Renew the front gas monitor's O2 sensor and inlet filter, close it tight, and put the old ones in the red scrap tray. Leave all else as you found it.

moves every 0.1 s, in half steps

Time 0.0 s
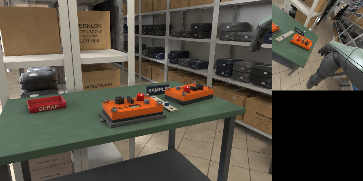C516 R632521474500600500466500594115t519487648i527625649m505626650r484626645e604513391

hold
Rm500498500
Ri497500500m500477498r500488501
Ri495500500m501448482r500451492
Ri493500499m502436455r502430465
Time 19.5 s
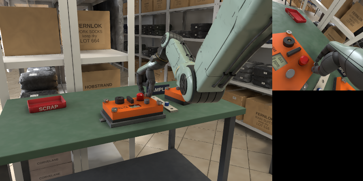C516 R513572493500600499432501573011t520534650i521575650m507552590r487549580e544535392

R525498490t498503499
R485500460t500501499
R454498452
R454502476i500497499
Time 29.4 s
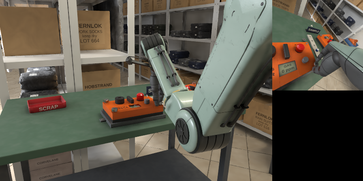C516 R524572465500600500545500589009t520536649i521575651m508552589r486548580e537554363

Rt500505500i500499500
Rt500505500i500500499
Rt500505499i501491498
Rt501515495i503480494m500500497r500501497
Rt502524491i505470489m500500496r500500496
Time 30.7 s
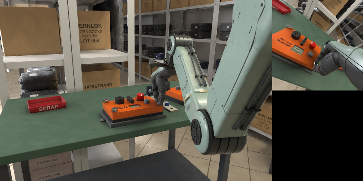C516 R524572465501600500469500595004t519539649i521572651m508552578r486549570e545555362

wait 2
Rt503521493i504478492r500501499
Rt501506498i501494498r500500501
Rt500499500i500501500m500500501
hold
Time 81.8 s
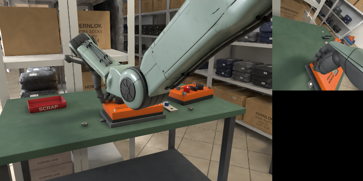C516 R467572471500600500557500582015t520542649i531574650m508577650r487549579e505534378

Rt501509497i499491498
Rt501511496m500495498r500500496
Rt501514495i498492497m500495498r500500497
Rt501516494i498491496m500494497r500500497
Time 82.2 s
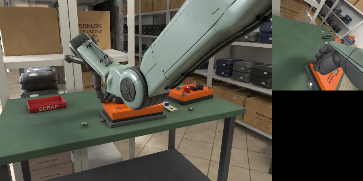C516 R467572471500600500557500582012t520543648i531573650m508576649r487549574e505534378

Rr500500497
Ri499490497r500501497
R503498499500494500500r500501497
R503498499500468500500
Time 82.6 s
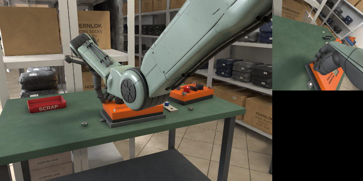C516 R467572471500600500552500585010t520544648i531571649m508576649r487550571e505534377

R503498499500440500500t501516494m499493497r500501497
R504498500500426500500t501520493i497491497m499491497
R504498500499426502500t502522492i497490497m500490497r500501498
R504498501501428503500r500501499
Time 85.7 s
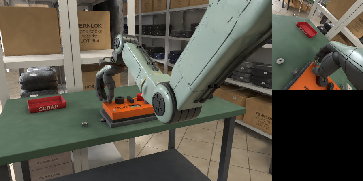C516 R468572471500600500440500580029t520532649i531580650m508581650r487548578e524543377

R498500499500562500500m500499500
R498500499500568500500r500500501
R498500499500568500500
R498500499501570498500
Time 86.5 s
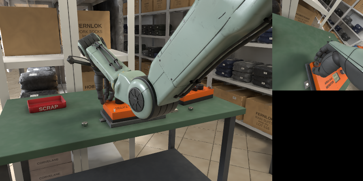C516 R467572471499600500543501590028t520532649i531580650m508580650r487548579e510539375

R497498501501552498500
R498498499501522498500
hold
Rt500501500
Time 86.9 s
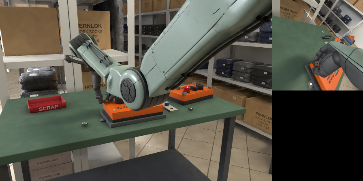C516 R467572471500600500557500582028t520532649i531580650m508580650r487548579e505534377

Rt500505500i500497500m500496500
Rt500506500i500496500
Ri500496500m500496500
Rt499505500i500496500m500495500
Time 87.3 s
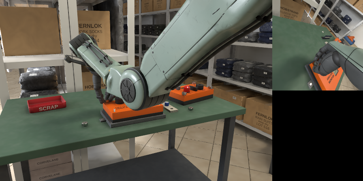C516 R467572471500600500557500582019t520538649i531576650m508576650r487548579e505534377

Rt499505500i500496500m501500500
Rt500505500i500495500
R500500500t500505500i500501500
Rt501506498i499497499m499495499
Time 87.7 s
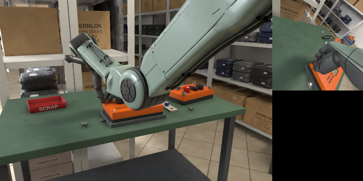C516 R467572471500600500557500582014t519542649i531574650m509577650r487548579e505534377

Rt502515494i498492497m499490496r500501497
Rt502520492i498489496m499488495r500500496
Rt502516494i499491497m500491496
Rm500492498r500500497
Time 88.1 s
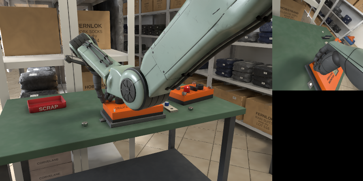C516 R467572471500600500557500582011t520543648i531572649m508574649r487548576e505534377

Rr500500497
Rr500500497
Rm500492497r500501497
R500500500500476500500i498493498r500501497
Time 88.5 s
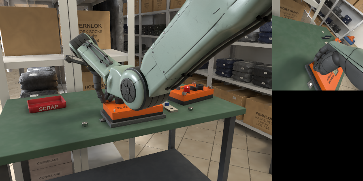C516 R467572471500600500555500584010t520543648i531572649m508574650r487549572e505534377

R500500500500444500500
R501498498499428502500t501519493i498492497m499491496r500501497
R502500501499428502500t501521493i498490497m499490496
R502500501500428500500t501523491i498489496m499489495r500501498
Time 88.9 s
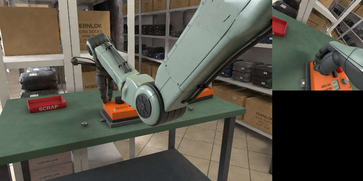C516 R468572471501600500505500600010t520543648i531572649m507573649r487550568e514542373

R502498501500440500500r500502499
R500500500499470502500
R499500502501492503500
hold
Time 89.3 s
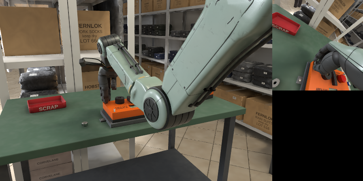C516 R468572471500600500483500599010t520543648i531571649m507573649r487552568e519544372

hold
R499500502498472499500
R499500502498440499500
R501500503500430500500
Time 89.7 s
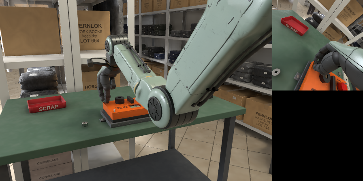C516 R468572471501600500456500590010t520543648i531571649m507573649r487552568e521544374

R501500503499432502500
R499498502499454502500
R499498502499482502500
hold
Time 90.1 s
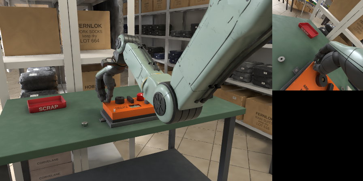C516 R468572471500600500433500574010t520543648i531571649m507572649r487552568e525543377

hold
Rt500515495i499494498m501494498
Rt500502500i500499500m500499500
Rt500499500i500501500m500501500
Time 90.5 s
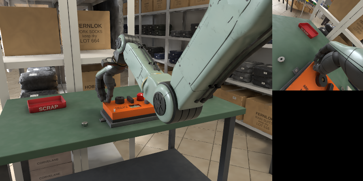C516 R468572471500600500433500574012t520541649i531572649m507573650r487552568e525543377

R497500501
Rt500500499i500501499m500501499
Ri500502500m500501500
Rt500498499i500504500m500505500
Rt500493500i500506501m500507501r500498505
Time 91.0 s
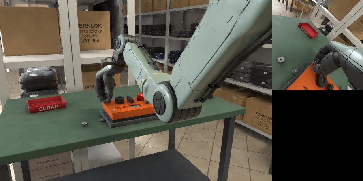C516 R468572471500600500433500574017t520539648i531574649m507575649r487552568e525543378

Rt500492500m501505501r500499506
Rt500495501r500499506
R501500498500510500500t500499500m501500500r500499506
R501500498500538500500i500501500r500498505
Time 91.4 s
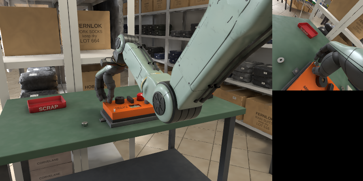C516 R468572471500600500435500576028t520532649i531579650m508580650r487550575e525543377

R498500499501562498500r500498504
R496500499501568498500r500499503
R496500499500568500500
R498500499500570500500
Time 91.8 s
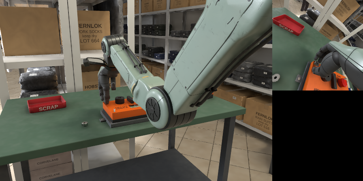C516 R468572471500600499479500598028t520533648i531579650m508580650r487548580e519544373

R499500502501572498500
R497498501501572498500
R497498501501574498500
R497498501501576498500
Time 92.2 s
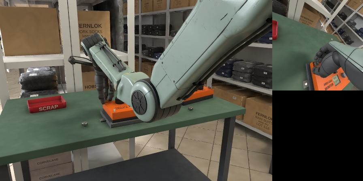C516 R468572471499600500535500594028t520533648i531580650m508580650r487548580e510539375

R498498499501556498500
R500498500499524497500
hold
Rt500499500
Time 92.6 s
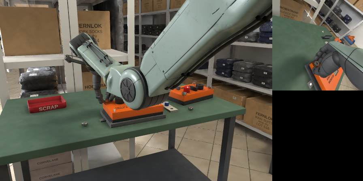C516 R467572471500600500557500582028t520533648i531580650m508580650r487548580e505534378

R500500500t500503500i500497500m500496500
Rt500504500i500496500m500495500
Ri500496500m500495500
Rt500504500i500496500m500498500
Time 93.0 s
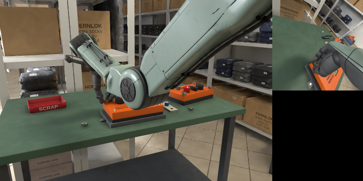C516 R467572471500600499557500582021t520536648i531576650m508576650r487548580e505534378

Ri500496500m500500499
Rt500503500i500496500
Rt499503500i500501500
Rt499503500i500501500
Rt500504501m500501501
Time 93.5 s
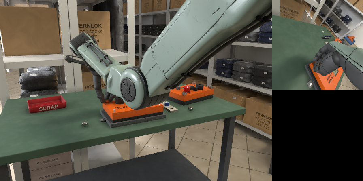C516 R467572471500600499557500582016t519541649i531575650m508577650r487548580e505534378

Rt500504500
Rt500503498i499497499m500498499
Rt501511496i499492498m500494498r500500497
Rt502519493i498488496m499490496r500500496
Rt502520492
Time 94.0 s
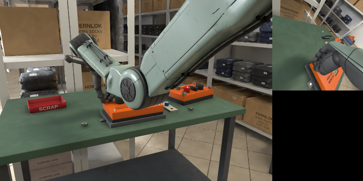C516 R467572471500600499557500582011t520543648i531573650m508575649r487548577e505534378

Rt502521493i498489497m499491497r500500496
Rt502520493
Rr500500497
Rt502516495i498491497m500494498r500501497
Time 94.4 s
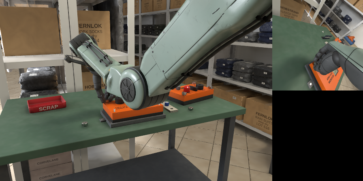C516 R467572471500600500557500582011t519544648i531573650m507574649r487549573e505534378

Rt501515495r500501497
R500500500500480500500r500501497
R502500501500448500500r500501497
R503500499499430502500t503517494
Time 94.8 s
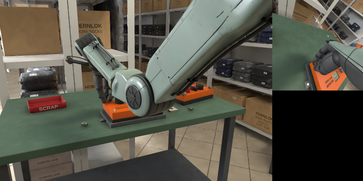C516 R467572471501600499534500594011t518543648i530572650m507575649r487550569e509537375

R503500499499426502500t503519493i499490497m501493497r500501498
R502500501502428501500t503521492i498489496m500491496r500502499
R502500501502438501500t503523491m500491496
R501500503499464502500t504523491
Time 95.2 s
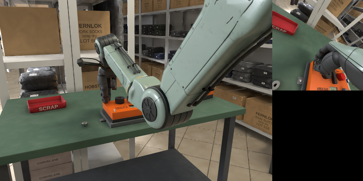C516 R468572471501600500486500599010t518544648i530572650m507574649r487552568e518544372

R499500502499490502500i498489496
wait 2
Rt502515495i499493498m500494498
Rt501504499i500498500m500499500
Rt500499500i500501500m500501500
R499500502
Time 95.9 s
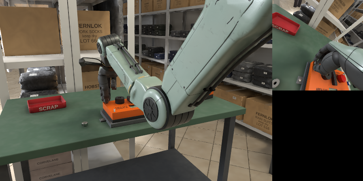C516 R468572471500600500484500599014t518541648i531573650m507575649r487552568e519544372

Ri499501500m500501500
Rt500500499i500501500m500501500
Rt500497500i500504500m500504500
Rt501492500i500507500m500507500r500498504
Rt502492500i500505500r500497507
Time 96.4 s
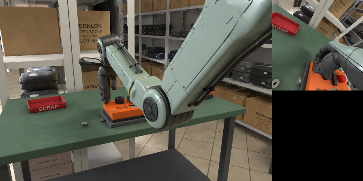C516 R468572471500600500484500599025t518536648i530578650m507581649r487551570e519544373

Rt501495500m501502500r500497508
R500494500m501499500r500499507
R500478500m500497500r500499505
R500470500r500500503
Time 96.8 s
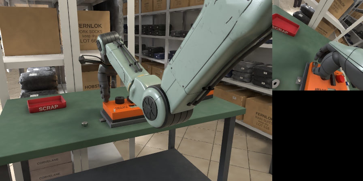C516 R468569471500600500484500599028t519532648i531579650m508580649r487548579e518544373

R500480500
Rr500500501
hold
Rt500501500i500498500m500499500
Rt500504500i500495500m500496500
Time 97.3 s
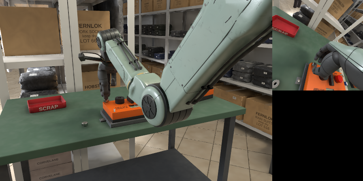C516 R468568471500600500484500599026t519533648i531578650m508579649r487548580e518543374

hold
Rt500503500i500495500m501496500
Rt500503500i500495500m501496500
Ri500495500m500496500
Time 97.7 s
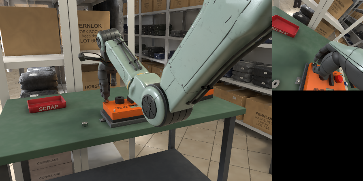C516 R468568471500600500484500599016t519537648i531572650m509574649r487548580e518543374

Rt500503500i500495500m500496500
Rt500503500i500495500m500496500
Rt500503500i500495500m500496500
Rt500503500i500494500m500496500
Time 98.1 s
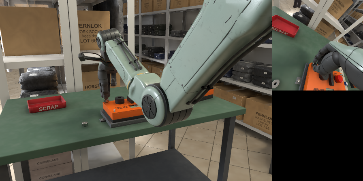C516 R468568471500600500484500599007t520541648i531566650m508569650r487548580e518543374

Rt500503500m500495500
Rt500504500m500495500
Rt500504500m500495500
Rt500504500
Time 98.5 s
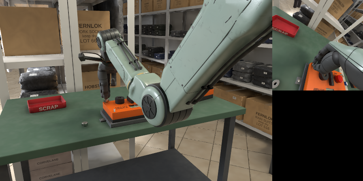C516 R468568471500600500484500599000t520545648i531562650m508563650r487548580e518543374

Rt500504500
Rt500504500
Rt500504500
Rt500503499i499497499m500498499r500500499
Rt501511496i498493497m499494497r500500497
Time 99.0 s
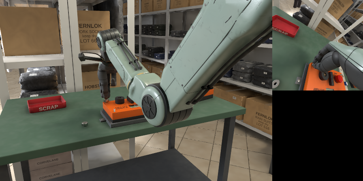C516 R468568471500600500484500599000t520549649i531562650m508562650r487548580e518543374

Rt501513495m499495498
Rt500502499i500507502m499493495r500500498
Rt500481504i500526505m498485476
Rt497452503i496546503m498485456r500500501
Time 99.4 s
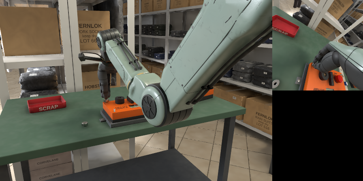C516 R468568471500600500484500599000t520546649i530570652m507555643r487548577e518543374

Rt497446500i492550498m500496450r500500503
Rt501462497i493534496
Rt502478496i493520495m502505488
Rm501502496
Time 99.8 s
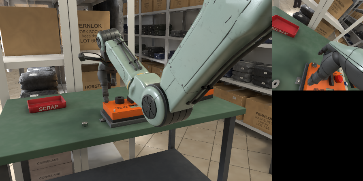C516 R468568471500600500484500599074t519493649i522621650m507550593r487548580e518543374

Rm501502497
R500500500500498500500t500503500i499499500
R499500502500488500500t500508501i500494501
R501500503500476500500t500511501i500491501
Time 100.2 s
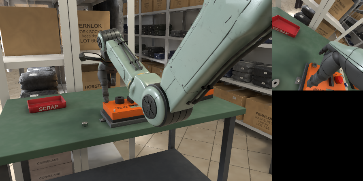C516 R468568471500600500480500598076t520492648i520621649m508552590r487548580e518543374

R501508503500478500500t500511501i500491501
R501516503500486500500t500511500i500491500
R502516501t500511500i500490500
R500510500t500510500i500489500
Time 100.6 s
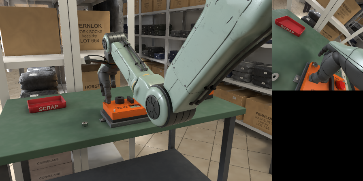C516 R468570472501600500469500595055t520506649i520609650m508552590r487548580e520544374

R498508499t500510500i500489500
R500508500t500510500i500489500
Rt500509500i500489500
R500502500t500509500i500490500
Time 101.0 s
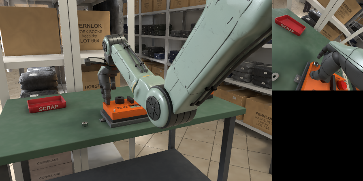C516 R468572472501600500469500595036t520518649i520594650m508552590r487548580e520544374

R487500490t500509500i500490500
R474500479t500509500i500489500
R475500492t500510500i501489500
R485500516t500510500i500495500
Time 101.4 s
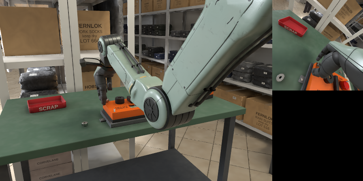C516 R464572469501600500469500595019t519529649i520581650m508552590r487548580e519544373

R521500529t500504500i500495500
R558500529t500504500i500497500
R555500506t500503499i501495499m500500499r500500499
R530498484t499511497i501493498m500500497r500500497
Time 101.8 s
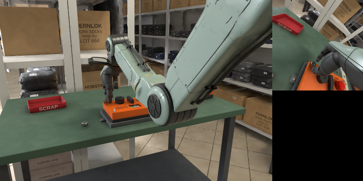C516 R472572474500600500469500595011t520534649i521576650m508552590r487548579e522544375

R481500471t499502499i500499500m499500500r500500501
R440500472i499502501r500500501
R443500493
R471502514
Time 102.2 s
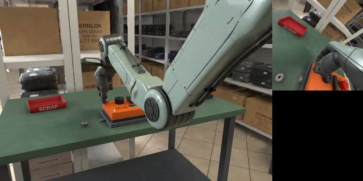C516 R464572470501600500469500595009t519537648i521577650m507552589r487548579e519544373

R520500527i500499500
R560498528
R557498507t498501500
R531500486
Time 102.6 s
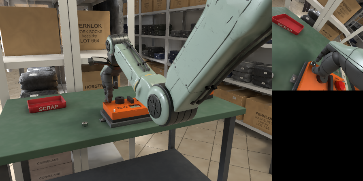C516 R472572474500600500469500595010t520535649i521576650m507552589r487548579e522544375

R482502474
R440500472
R443500491
R471500514
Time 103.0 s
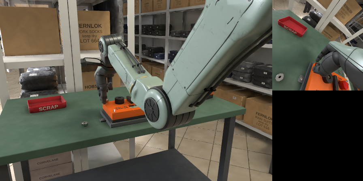C516 R464572470501600500469500595009t519537648i521576651m507552590r487548579e519544373

R519500529
R560498528
R557500507
R531500486t495505499
